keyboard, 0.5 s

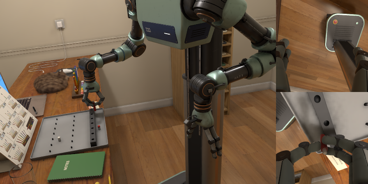R -294 612 1266, -1 100 3, -99 -1 16, 0, tips 0 -10 129, 12 8 130, -12 7 130. L 187 588 814, 0 100 0, -50 0 87, 126, tips 0 75 145, 12 -74 147, -12 -74 147. Base. Camera 1429, -4 40 92, 100 9 0

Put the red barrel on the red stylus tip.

R> a55 r38 w81 i11 j3 x1
